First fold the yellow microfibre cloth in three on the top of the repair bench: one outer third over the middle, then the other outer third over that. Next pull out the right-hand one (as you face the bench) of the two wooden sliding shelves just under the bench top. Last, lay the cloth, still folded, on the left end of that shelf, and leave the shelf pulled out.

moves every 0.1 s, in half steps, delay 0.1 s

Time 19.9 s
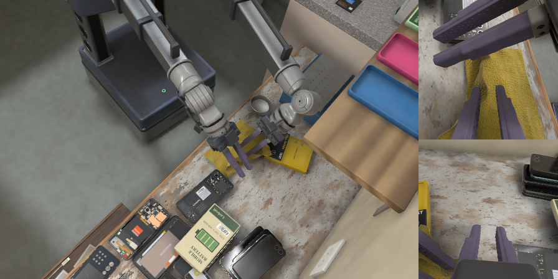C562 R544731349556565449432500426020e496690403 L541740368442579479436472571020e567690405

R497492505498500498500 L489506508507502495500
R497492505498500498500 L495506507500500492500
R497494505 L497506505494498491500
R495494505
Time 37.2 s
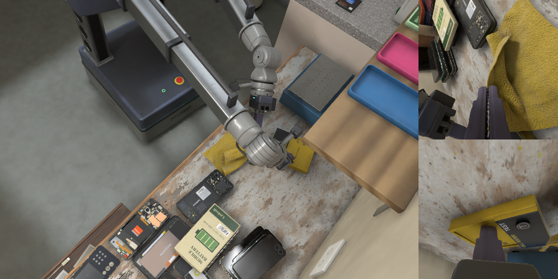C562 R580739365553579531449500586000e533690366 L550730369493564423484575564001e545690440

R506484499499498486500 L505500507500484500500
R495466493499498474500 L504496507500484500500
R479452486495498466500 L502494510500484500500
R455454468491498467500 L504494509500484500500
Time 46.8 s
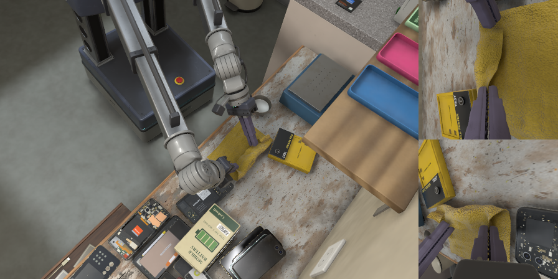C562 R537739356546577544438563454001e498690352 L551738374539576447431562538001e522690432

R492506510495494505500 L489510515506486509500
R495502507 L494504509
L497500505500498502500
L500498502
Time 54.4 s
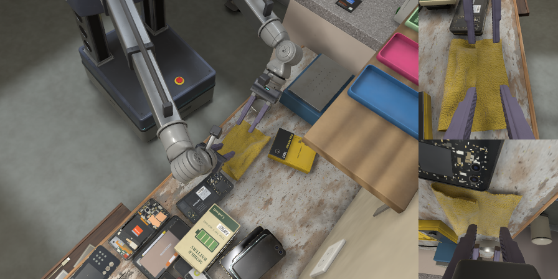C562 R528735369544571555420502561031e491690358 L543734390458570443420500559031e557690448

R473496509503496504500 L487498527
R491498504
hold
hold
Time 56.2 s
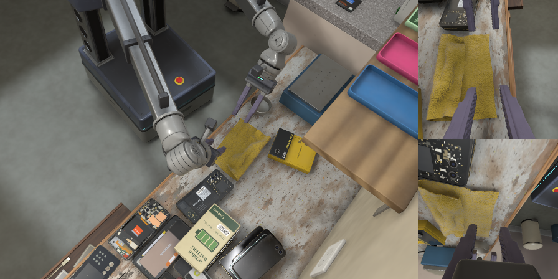C562 R524733370537577551419500558031e492685361 L541733393462577448419500559031e553685448

R500536502473498518500 L500536502527500480500
R500532502473498520500 L500532502527500480500
R500528500473500520500 L500528502525500481500
R500518500478500514500 L498520502522500486500
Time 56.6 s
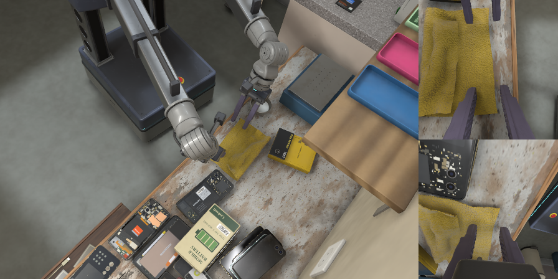C562 R525742370524591533418500558031e500685373 L541742393476591466419500558031e546685436

R500510502484500511500 L500512500516500489500
R500504502
L500502500
hold
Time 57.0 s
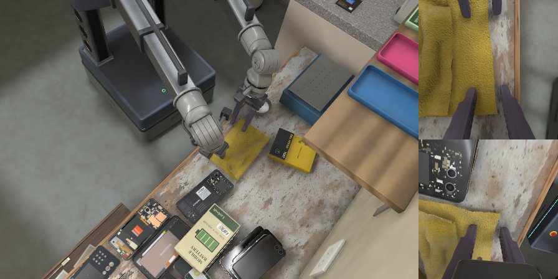C562 R525744370518595524418501558031e502685377 L541744393482595475419500558031e544685432

hold
R500502502500500502493 L500502500500500500492
hold
hold
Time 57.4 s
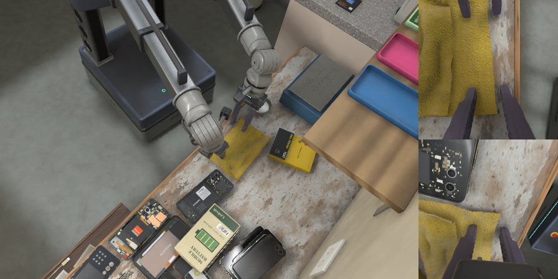C562 R525744370519596523418502558031e502685377 L541744393483595475419501558031e543685432

hold
hold
hold
R502502500503500504490 L502502500500500502490
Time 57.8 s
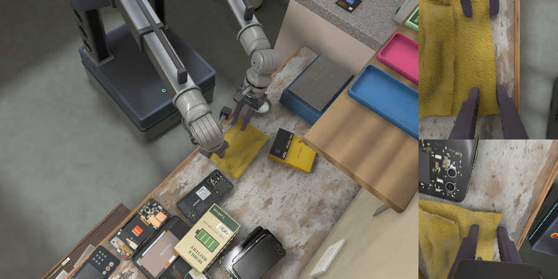C562 R525744370519596523418502558025e502685377 L541744393483595475419501558023e543685432

R506502499 L505502497500500502490
R504502499505500503492 L507502495500500502493
R505502497 L509502492
R504502497 L507502495500500500495
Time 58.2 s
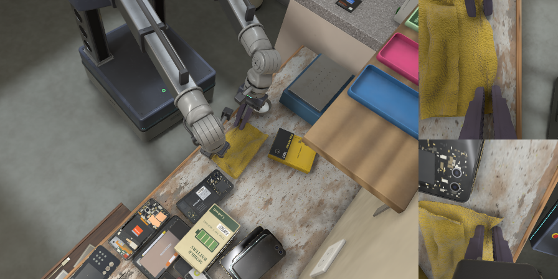C562 R526744369519595523418502558007e503685376 L542744393483595475419500558006e545685431

R507502496503502504495 L509502492
R509502494 L511502492
R509502494500500502500 L513502491
R511502494 L511502492
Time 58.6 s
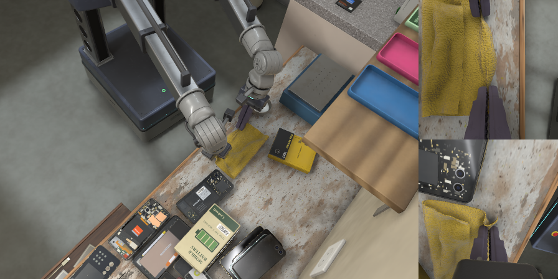C562 R527744369518595524419501558002e504685375 L543744392483595475419501558002e546685430

hold
hold
R507502495 L504502497500500502500
hold
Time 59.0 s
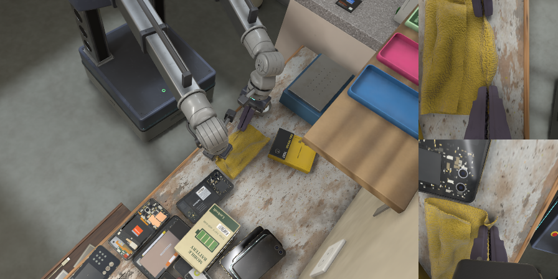C562 R527744368517596524419500558002e505685375 L544744391483595475419501558002e546685430

hold
hold
R507500495498502492500 L502500498495498495500
R509498494495502485500 L503498495488498490500
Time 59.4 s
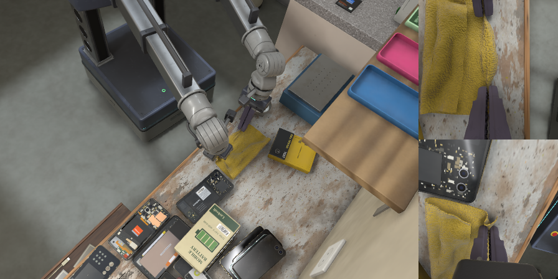C562 R527744368518595524419501558002e504685375 L544744391483595475419501558002e546685430

R507494496489504478500 L503494495482496483500
R508490498484506473500 L503488495479496478500
R506484499480506469500 L502482498478494472500
R504478499478506472500 L504478499480494469500
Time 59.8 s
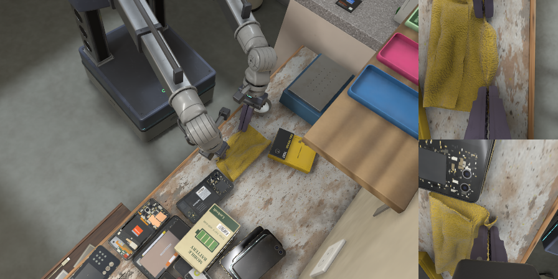C562 R529744367532593517421516560002e497685380 L545744390494593465418515555002e540685436

R505474497478506472500 L505474497480494469500
R509470494478506472500 L509470494482494471500
R513466491478506472500 L513466493480494471500
R518464488480506473500 L518464490482494473500
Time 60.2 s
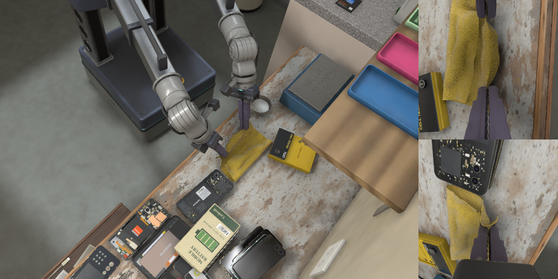C562 R530738366553585499431544558002e486685391 L546738389518585451423543547002e527685445

R527482482492502489500 L527482482492498489500
R533506479503500505500 L532504477503500505500
R525516483509498515500 L525516483511502512500
R509516494509498515500 L509516494511502512500
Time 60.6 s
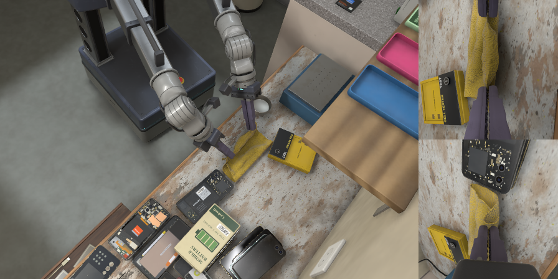C562 R535736363557582494435550557002e488685389 L551736385524582447425550543002e529685443

R500508502506498509500 L500508502506502509500
hold
hold
R498496500
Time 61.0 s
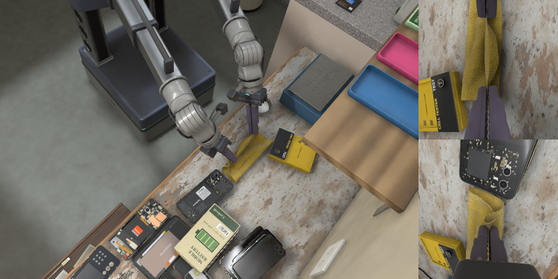C562 R536739362552586498431543558002e493685386 L552739385518585451423543547002e533685439

R498496500500500500518 L500498500500500500518
hold
hold
hold
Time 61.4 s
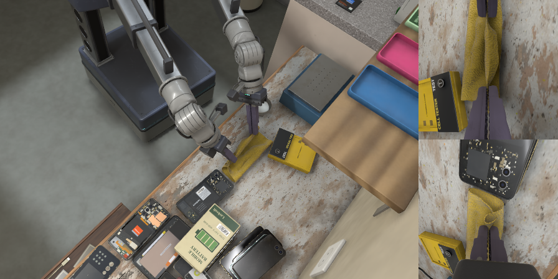C562 R536739362552585499431543558003e493685385 L552739384518586451423543547002e534685439

hold
hold
hold
R504498497 L504498499
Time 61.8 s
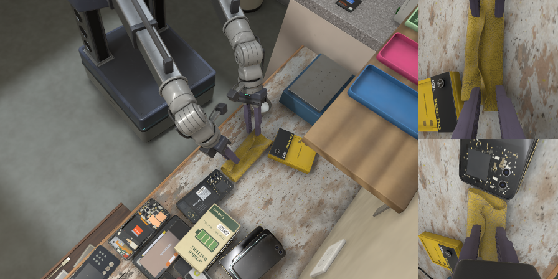C562 R536739362552585499431543558020e493685385 L552739384518586451423543547020e534685439

R509498494 L509498494
R514498489 L514498489
R516496487 L516498487
R518498486 L518498486
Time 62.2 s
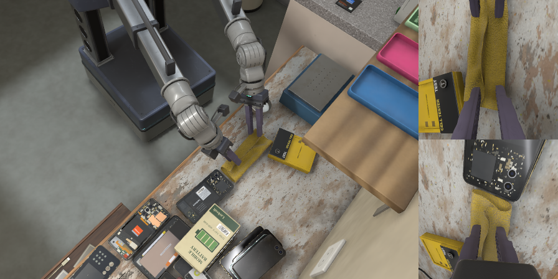C562 R538739360552586499431543558020e495685383 L554739383518586451423543547020e536685437

R518500486500500502500 L518500486500500502500
R516502487503500504500 L516502487503500504500
R514504489505498505500 L514504489505502505500
R513506491506498509500 L511506492506502509500
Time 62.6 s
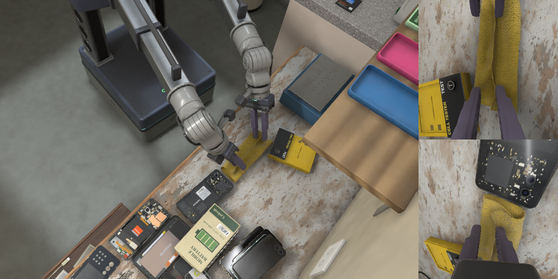C562 R542739357550587500430541558020e499685379 L558739379516587453422541548020e540685432

R509508496507498513500 L507508495509502513500
R506510499509498513500 L505508497509502513500
R502508500509498513500 L504508499509502513500
hold
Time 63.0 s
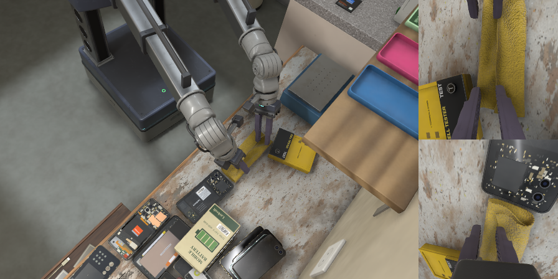C562 R543741356543590505426533559020e504685375 L559741378509590457420532551020e545685429

hold
R500492502497500495500 L498492502497500495500
R500486500493502487500 L500486500492498489500
R500478502488504480500 L500478502486496482500
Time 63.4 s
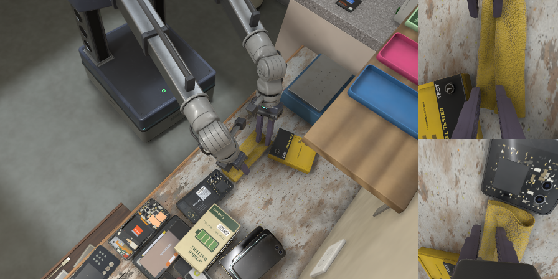C562 R544742355542591506425530559020e505685374 L560742378507591458420530551020e546685428

R498470502483504475500 L500470502481496475500
R498464502480504473500 L498464502480496471500
R495460505480506471505 L495460505480494473506
R484456513480506471500 L484456513478494474500
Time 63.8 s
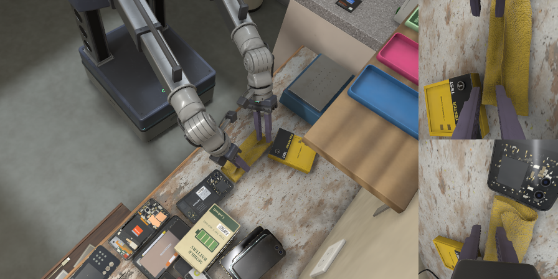C562 R543737355556583495433549557020e497685381 L560737378522583448425548545020e538685434

R473454520480504473510 L474454522478496474510
R468460525486504478500 L468460523484496479500
R472470522491504484500 L472470522489496484500
R482482514494502491500 L482482514
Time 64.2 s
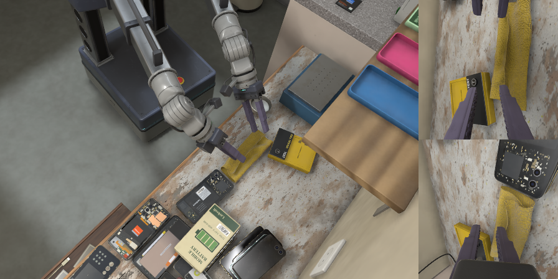C562 R538728360571568482447568551030e482685394 L554728382539568438434568533030e522685446

R495492505 L495492505497500496500
hold
hold
hold
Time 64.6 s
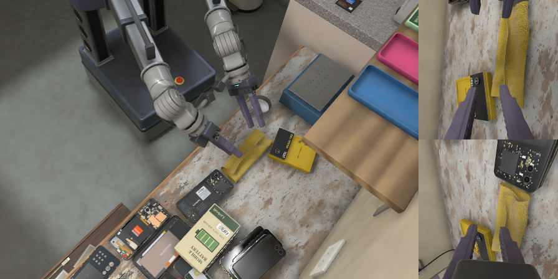C562 R536726360573566481449570550030e481685395 L553726383541566437436570532030e521685447

hold
R500502502 L500502502
R500514502e500516500 L500514502e500516500
R500526502e500528500 L500526502e500528500
R500528500e500530500 L500528502e500530500
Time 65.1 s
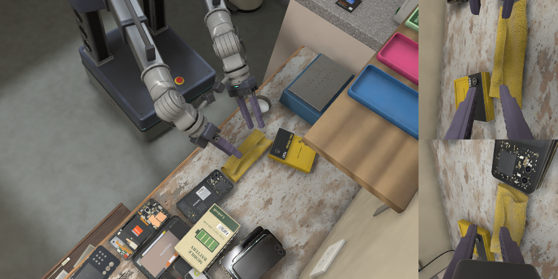C562 R536729360573566481449570550030e481688395 L553729383541566437436570532030e521688447

R500516500e500520500 L500516500e500520500
hold
R500496502
hold
L500498502
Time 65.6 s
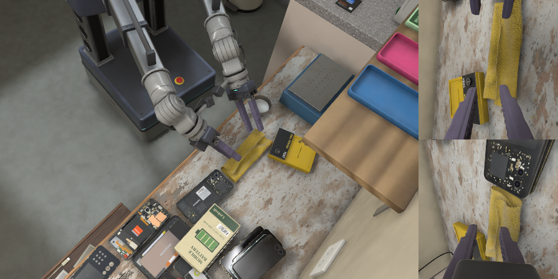C562 R536732360573566481449570550030e481690395 L553732383541566437436570532030e521690447

R500498502500500500496
R502498502504498499500 L500500500499504504500
R506500499510494500490 L499500494496510509497
R511504496516490501500 L498500488493516516500
R515504495525486501487 L497500486490520522500
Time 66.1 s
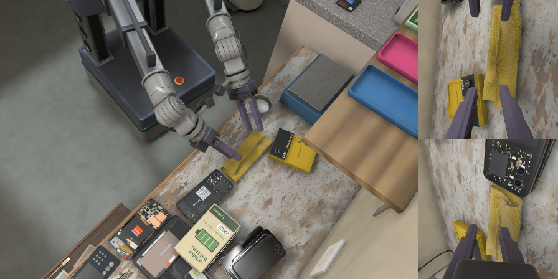C562 R537732360573567486448568552022e482690390 L552732382535567434435568534030e525690448

R515504495529484502500 L497498484491524526500
R515504495529484504495 L497498484493524528500
R513504495528484507500 L495500485495524527500
R513504495528484509500 L495500487498524529500
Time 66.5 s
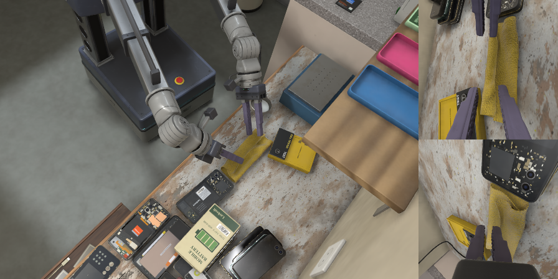C562 R540734359572569505442557558007e485690379 L552732379514567427430559540027e535690448

R513506495527486513500 L495500487502524530500
R514508497526488517493 L493502485506522531497
R514512499524490520500 L491504484510520531500
R516512499523494524500 L493506483514516530500
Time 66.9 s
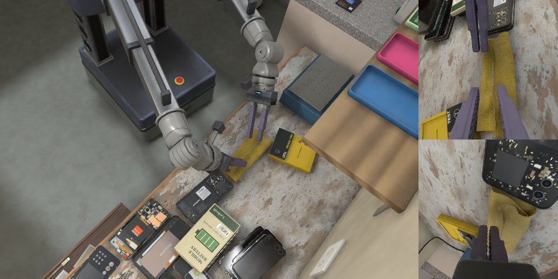C562 R543736358563572529430537561000e495690362 L550733375484568429426540555024e552690441

R518516498520498527500 L493512483520510527500
R516518501514502528500 L493518483525506524500
R513518502509504527500 L493522487528502517500
R509518504505504524500 L496524493526498507500
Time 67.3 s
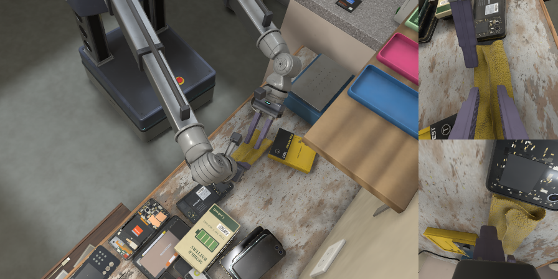C562 R547740357548579539425514564000e507690355 L549737371466574442425516564024e560690429

R505516503500504518500 L496522499520498500500
R502512502494502513500 L498516500515498495500
R502506502 L498508500509500496500
R500500502498500502500
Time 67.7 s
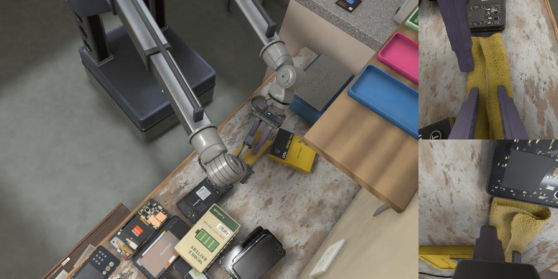C562 R548743357539584538425505566000e512690356 L548741370467581452424507564024e559690423

L500498502
L500498502500500500490
L500498502500500500490
L500498502500500500490
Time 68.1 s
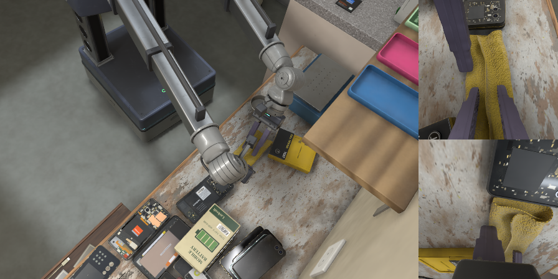C562 R548743357538584538425505566000e512690356 L548742370467582453424507565024e559690423

hold
L500496500500500500495
L498496502
L495498505500500500486
L493498505
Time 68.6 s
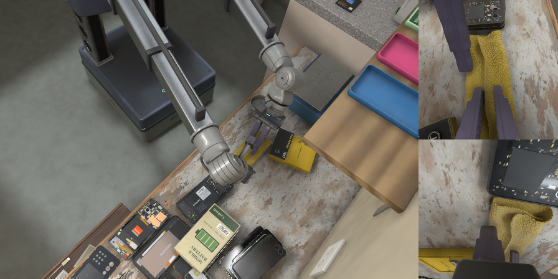C562 R548743357538584538425505566000e512690356 L548742371467582453424507565014e558690423

L493498505
L495498507
L495498507
L495498505500500498500
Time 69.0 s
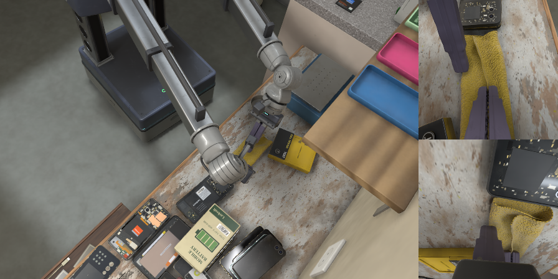C562 R548743357538584538425505566000e512690356 L547742372467582453424507565001e557690424

L495498505
hold
hold
hold
L502494500498500500500
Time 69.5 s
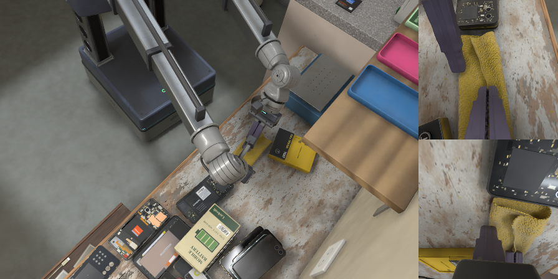C562 R548743357538584538425505566000e512690356 L546742372468582453424508565001e556690425

L504490497494500501500
L505488497493500504500
L507490495495502503500
L509492492
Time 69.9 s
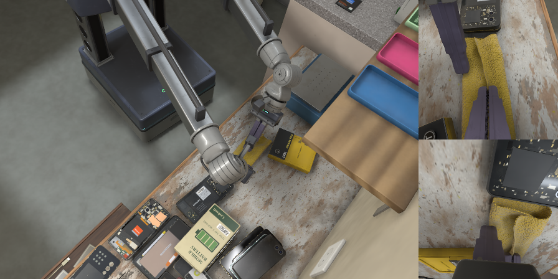C562 R548743357538584538425505566000e512690356 L547740371466579450424509565001e558690426

L511496492498504500500
L509498494500504500500
L509498494
L507500495502502498500
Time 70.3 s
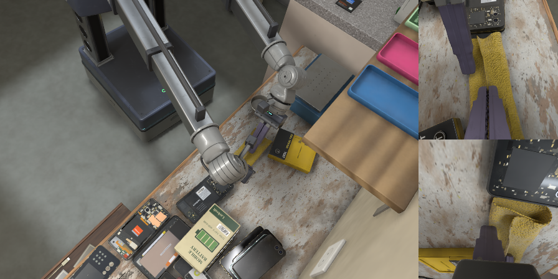C562 R548743357538584538425505566000e512690356 L549740370465579450426509566001e560690424

hold
hold
L500498500
hold
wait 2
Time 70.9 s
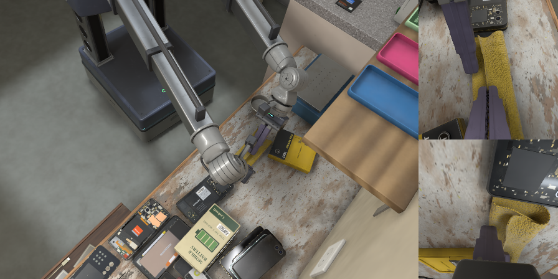C562 R548743357538584538425505566000e512690356 L550741369465580451426509567001e561690422

L502496500
L504496499500500500514
hold
L502496500
L502496498498500498500
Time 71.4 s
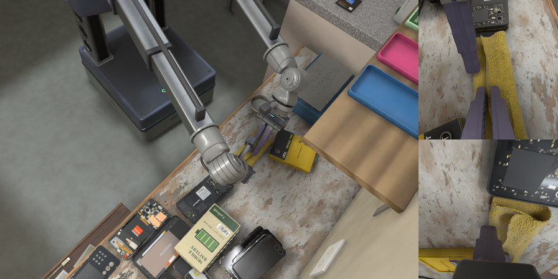C562 R548743357538584538425505566000e512690356 L550740369465580451426509567015e562690422

L505496495
L506496491497500496500
L510496488497500496500
L508498488499500494500
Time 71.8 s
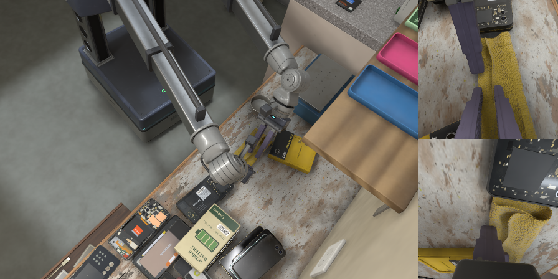C562 R548743357538584538425505566000e512690356 L552740367466579449426512567015e562690421

L508500488499500494500
L504502491501500494500
L505504495503500495500
L504504497505500495500
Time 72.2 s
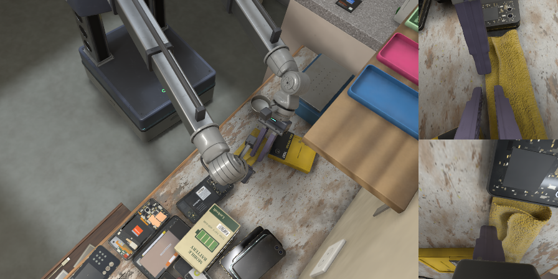C562 R548743357538584538425505566000e512690356 L553741364470581450427514567015e562690419

L502504500
L500502500504498497500
R498496502 L500498502
R498490502501500494500 L498492502496500501500
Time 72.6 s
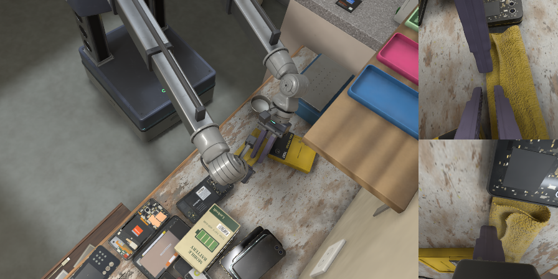C562 R548743357538584538425505566000e512690356 L553742364472583451427514567015e561690418

R498480502503498485500 L498486502490502502500
R494468501507498474500 L498480502487502505500
R490458502506498468510 L497474505483502505500
R482460500499504465507 L497470507480502504500
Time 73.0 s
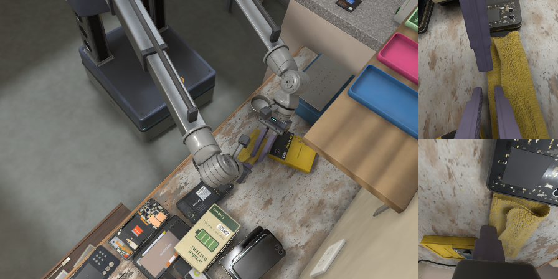C562 R547738357551576541426514566000e504690355 L553739364469577445427518566015e562690422

R473464499489508467509 L494468511480502504500
R467472498482512473500 L491470524482502502500
R465476499479516476511 L485472540484502499500
R465478497475516478500 L481478549485500499500
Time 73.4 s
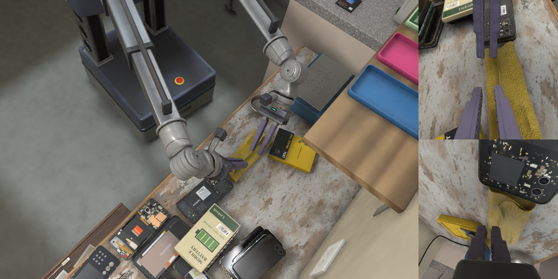C562 R541733357569567528437536568011e488690363 L551734369467569435428526564015e561690432

R462482495472516483503 L480482551489500498500
R462484493471518485500 L480488553491502498500
R460484496469518488504 L478490553493502497500
R458482494469518490500 L480494553496500499500
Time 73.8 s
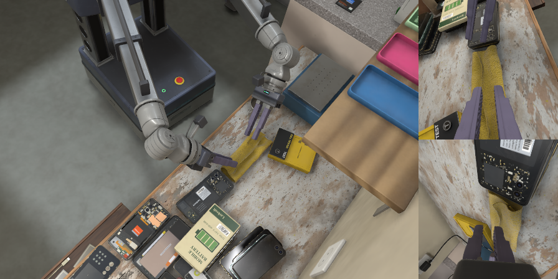C562 R533729355578562505450557565018e476690376 L547731380468565431429531563015e556690445

R452480493470518492504 L480496553
R441478489470518492500 L482498555
R430474485470518492504 L482498555500498500500
R416468480469518490500 L482500555
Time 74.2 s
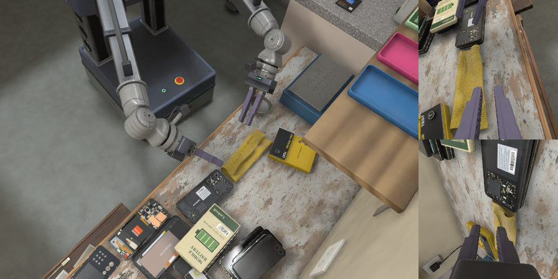C562 R522726353581557484461572558026e467690386 L543731390468565431429532562015e552690454

R410464477469516490504 L482500555502498502500
R405462474471514489500 L483502556503498504500
R407462474474512491500 L482502555503498504500
R405462472476512491500 L482502555504498501500
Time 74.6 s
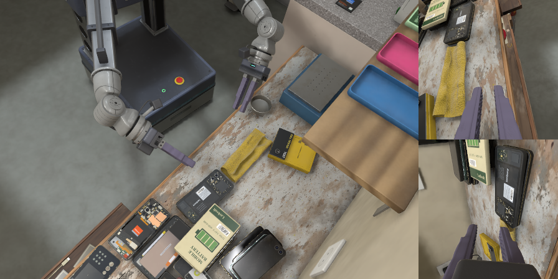C562 R503719348582545464472585545030e450690395 L539731401469565431427530562015e548690465

R405462472478512490505 L482504555504498501500
R405460472480510490500 L483504556504498501500
R407460472480508490500 L483502556505496503500
R407460472480508490500 L482502555
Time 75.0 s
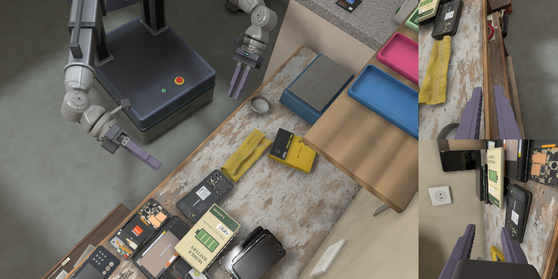C562 R480710341581531451482594531035e428690397 L535732414469567433425527561015e543690479

R407458472480510490504 L482502555504498501500
R407458472482510489500 L484504554504498501500
R407458474482508491500 L484504554505498503500
R405458474480508492500 L482504555505496503500
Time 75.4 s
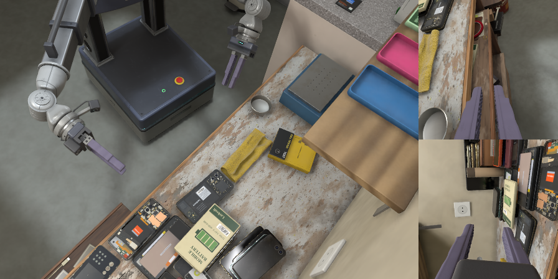C562 R462703336580520443490597520039e416690397 L532733424470568434424525560015e539690486

R405456472480508492505 L483502556
R407458472482508491500 L485502556502498502500
R409458473482508491500 L486504552505498503500
R427464480486508493500 L486504542
